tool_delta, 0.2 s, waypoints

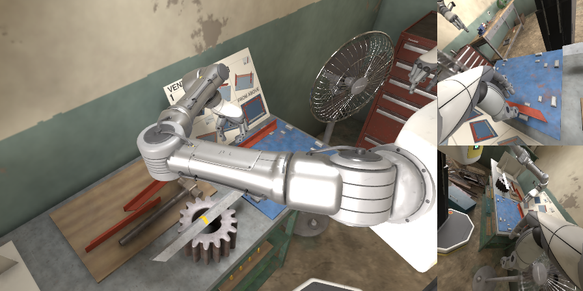R 670 570 895, 0 100 0, -97 0 -23, 31, tips 13 18 134, 16 83 136, 7 47 80, -11 44 71. L 45 719 816, -1 100 0, -100 -1 3, 29, tips 15 -28 134, 25 -73 135, 7 -73 135, -11 -43 71. Base. Camera 834, 0 68 73, 100 0 0

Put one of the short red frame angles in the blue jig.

R500500500500500500501t500499501i500500500m500500500r500500500 L531535496501500464500t500500500r500500500
